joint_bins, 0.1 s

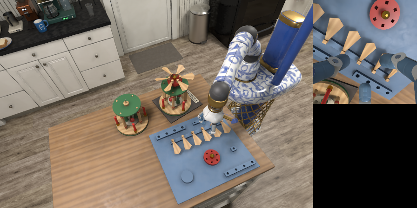R joints -27 38 12 65 -8 79 33, 523 306 212, 0 -2 -100, 100 9 0, 45, tips 0 -31 146, 26 15 147, -26 15 146. Torso joints 571. Base. Camera 882 686 1033, -17 -59 -79, -92 38 -8

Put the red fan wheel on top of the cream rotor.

124 139 130 121 125 124 120 82 128 128 128 128 128 128 128 128 128 128 128 128 128
